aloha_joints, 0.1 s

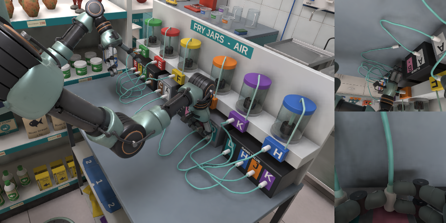R joints 34 8 67 9 -88 -84, 641 -294 887, 23 4 -97, 14 99 7, 6, tips 0 -12 129, 12 10 130, -12 11 130. L joints 33 -8 95 37 -113 -149, 558 37 1069, 9 -66 -75, 99 14 0, 126, tips 0 75 146, 12 -74 146, -12 -74 147. Torso joints 779. Base. Camera -28 -668 1516, 63 51 -59, 67 -74 7
[0.570, -0.140, 1.652, 0.649, -1.968, -2.599, 1.00, 0.000, 0.075, 0.146, 0.012, -0.074, 0.146, -0.012, -0.074, 0.147, 0.592, 0.137, 1.177, 0.165, -1.544, -1.467, 0.05, 0.000, -0.012, 0.129, 0.012, 0.010, 0.130, -0.012, 0.011, 0.130, 0.779, 0.000, 0.000, 0.000]

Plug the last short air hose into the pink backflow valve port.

[0.569, -0.139, 1.651, 0.650, -1.967, -2.600, 1.00, 0.000, 0.076, 0.146, 0.012, -0.074, 0.147, -0.012, -0.074, 0.147, 0.650, 0.132, 1.110, 0.150, -1.556, -1.465, 0.00, 0.000, 0.003, 0.118, 0.012, -0.003, 0.122, -0.012, -0.002, 0.123, 0.780, 0.000, 0.000, 0.000]
